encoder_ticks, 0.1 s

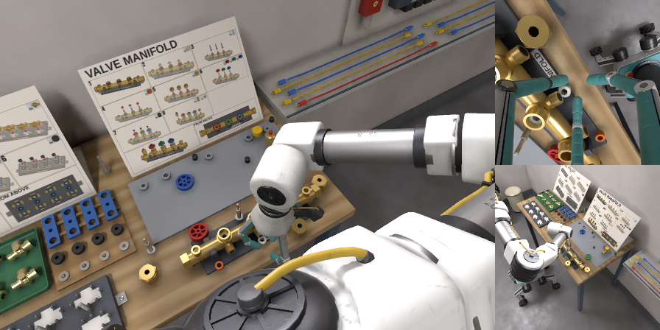R joints 52 85 -85 125 -114 62 99, 284 -331 29, 4 3 -100, -58 81 0, 31, tips 0 -22 200, 19 11 199, -19 11 199. Torso joints 510. Base. Camera 10 -193 769, 55 -20 -81, -38 -92 -3
2635,3019,1084,3470,755,2759,3176,31,0,-22,200,19,11,199,-19,11,199,510,0,0,2048

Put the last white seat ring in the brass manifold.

2637,3006,1086,3455,758,2763,3173,30,0,-22,200,19,11,199,-19,11,199,510,0,0,2048
